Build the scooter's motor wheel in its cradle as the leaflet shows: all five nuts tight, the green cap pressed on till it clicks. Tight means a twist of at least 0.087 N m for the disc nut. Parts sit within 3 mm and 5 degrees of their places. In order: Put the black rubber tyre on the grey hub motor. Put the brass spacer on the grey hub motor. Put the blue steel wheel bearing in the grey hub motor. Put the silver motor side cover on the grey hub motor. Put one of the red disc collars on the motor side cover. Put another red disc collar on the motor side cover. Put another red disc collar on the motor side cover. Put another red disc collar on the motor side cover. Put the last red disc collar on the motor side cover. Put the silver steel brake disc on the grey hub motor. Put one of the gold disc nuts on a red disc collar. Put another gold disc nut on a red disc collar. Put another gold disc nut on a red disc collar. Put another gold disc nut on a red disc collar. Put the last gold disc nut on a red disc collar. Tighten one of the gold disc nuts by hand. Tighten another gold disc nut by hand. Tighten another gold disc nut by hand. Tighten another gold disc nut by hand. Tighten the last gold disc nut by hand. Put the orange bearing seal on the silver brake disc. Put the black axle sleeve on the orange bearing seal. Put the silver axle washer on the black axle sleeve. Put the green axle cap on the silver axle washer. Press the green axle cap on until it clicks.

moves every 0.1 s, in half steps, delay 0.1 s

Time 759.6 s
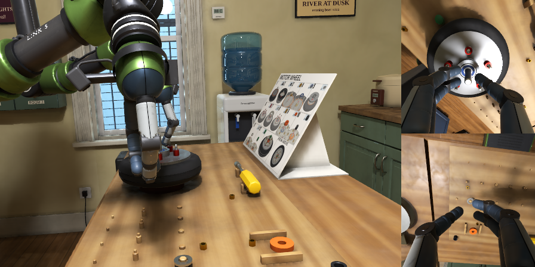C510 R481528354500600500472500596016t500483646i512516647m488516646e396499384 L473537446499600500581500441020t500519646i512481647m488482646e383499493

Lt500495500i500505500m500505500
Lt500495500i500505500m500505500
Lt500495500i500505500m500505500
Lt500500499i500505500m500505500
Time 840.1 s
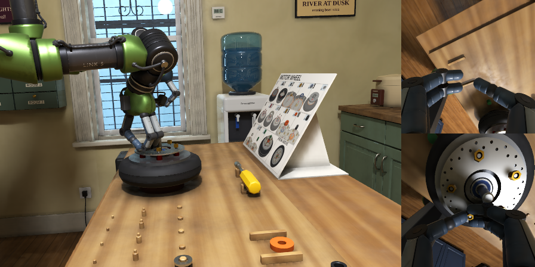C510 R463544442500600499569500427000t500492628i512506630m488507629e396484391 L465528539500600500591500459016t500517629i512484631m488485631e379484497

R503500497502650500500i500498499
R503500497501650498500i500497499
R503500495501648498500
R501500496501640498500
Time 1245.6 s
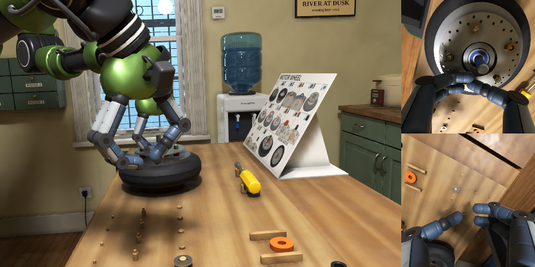C510 R481528354500600500419500441016t500483630i512516631m488516631e391484383 L474543437500600500594500534000t500506627i512500627m488488631e390483486

L499512502500578500500
L499510502502574500500
L499510502502554500500
L497510503
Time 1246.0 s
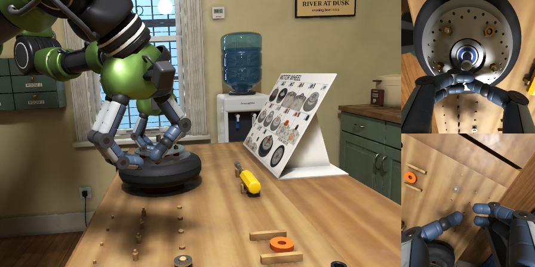C510 R481528354500600500419500441016t500483630i512516631m488516631e391484383 L475543437500600499600500493000t500506627i512500627m488488631e387484489

L495510503500514500500
L495510503
hold
hold
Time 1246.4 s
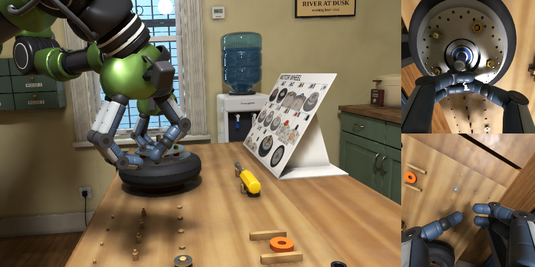C510 R481528354500600500419500441016t500483630i512516631m488516631e391484383 L475543437500600499599500484000t500506627i512500627m488488631e387484489

Lt500488494i500505496m500519487
L495508503t500494497i500503498m500511494
L495506503t500500499i500501500m500501500
L495502503t500502500i500498500m500499500
L495500503t500503500i500497500m500497500
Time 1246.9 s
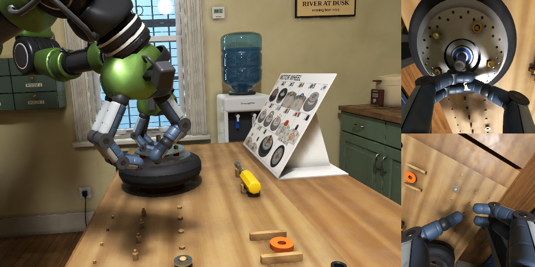C510 R481528354500600500419500441016t500483630i512516631m488516631e391484383 L475544437500600499599500484000t500507626i512499627m488488631e386484490

L497496503t500504501i500496500m500495500
Lt500506501i500490501m500495500
Lt500507503i500490503m500499500
L498496500t500505502i500491503
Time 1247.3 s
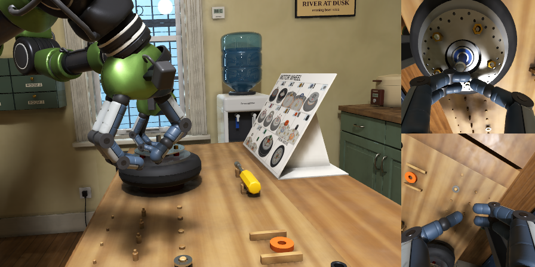C510 R481528354500600500419500441016t500483630i512516631m488516631e391484384 L474543437500600500599500483009t500514628i512491628m488483631e386484490

hold
Lm500501500
hold
hold
L497500503500466500500
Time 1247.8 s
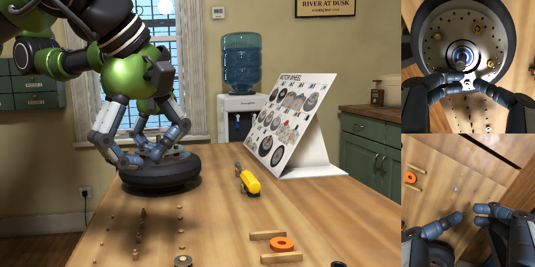C510 R481528354500600500419500441016t500483630i512516631m488516631e391484384 L474543437500600500599500483014t500516629i512486630m488485631e386484490

L494500501500440500500
L494498501500440500500
Li500499501
hold
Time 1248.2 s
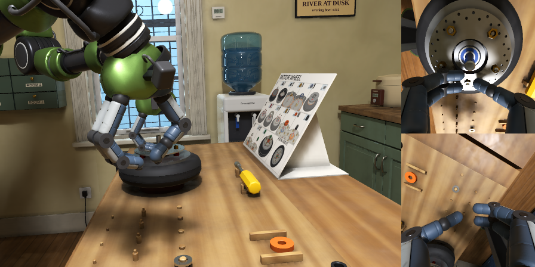C510 R481528353500600500419500441016t500483630i512516631m488516631e391484384 L474543437500600499599500511014t500516629i512486630m488485631e388483488

L496500501
hold
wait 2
Lt500497501i500504500m500504500
Lt500496501i500505500m500505500
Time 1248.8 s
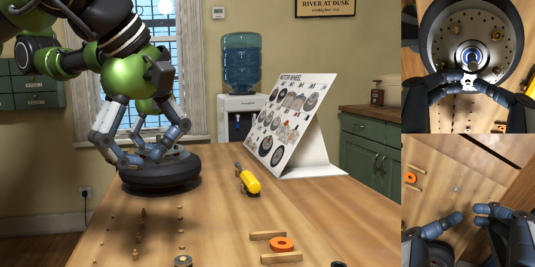C510 R481528354500600500419500441016t500483630i512516631m488516631e391484384 L474543437500600500599500513014t500516629i512485631m488485631e388483488

Lt500495501i500505500m500505500
Lt500495500i500505500m500505500
Lt500494500i500505500m500505500
Lt500500499i500505499m500500499
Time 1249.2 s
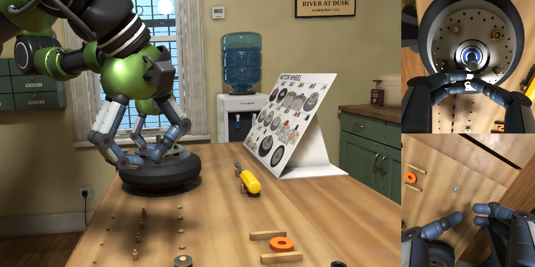C510 R481528354500600500419500441016t500483630i512516631m488516631e391484384 L474543437500600500599500513003t500511630i512491631m488490631e388483488

Lt500493495i500504497m500506496
Lt500487490i500507495m500511493
Lt500483487i500510493m500515491
Lt500486490m500515490
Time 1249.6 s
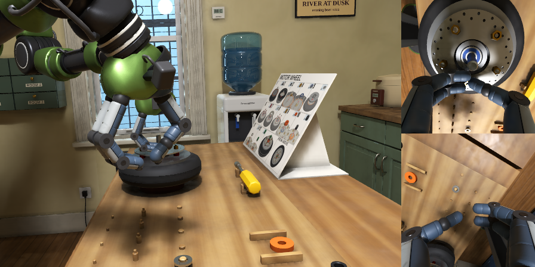C510 R481528354500600500419500441016t500483630i512516631m488516631e391484384 L474543437500600500599500513000t500508628i512498628m488490631e388483488

Lm500517490
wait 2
L496502501
L496506501
L496510501
L496512501500502500500
L499512502500520500500
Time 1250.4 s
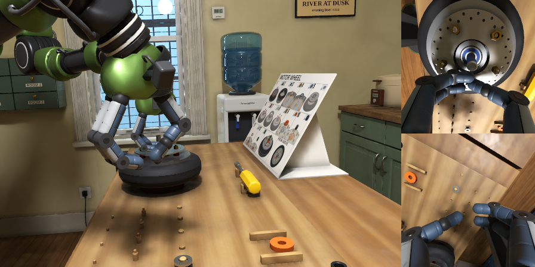C510 R481528354500600500419500441016t500483630i512516631m488516631e391484384 L474543437500600499599500513000t500507627i512500626m488489631e388483488

L499512502502538500500t500487492m500518489
L499512502502554500500
L498512500502562500500
L498512500500566500500
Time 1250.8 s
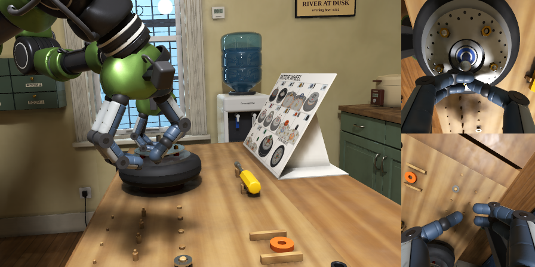C510 R481528354500600500419500441016t500483630i512516631m488516631e391484383 L474543437500600500599500488000t500507627i512500626m488489631e387484489

L498510500500562500500
L499510502500546500500
hold
hold
